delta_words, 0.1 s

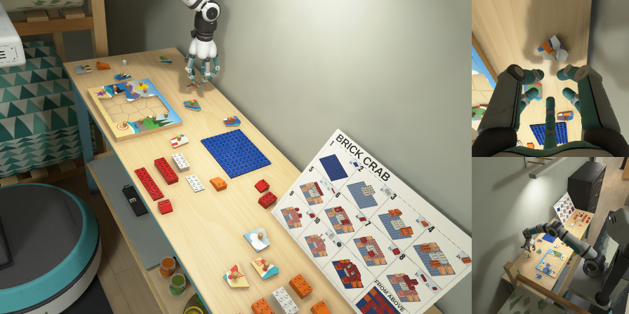R -19 706 1212, 0 100 0, 87 0 -49, 46, tips 0 -31 147, 30 -9 146, 18 26 147, -18 25 146, -30 -10 146. Base. Camera 792, 11 67 74, 99 -16 0

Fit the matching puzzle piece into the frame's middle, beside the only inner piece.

R down 1 away 1 close 2t500502500i499500500m499499500r501499500l501500500 B500500500
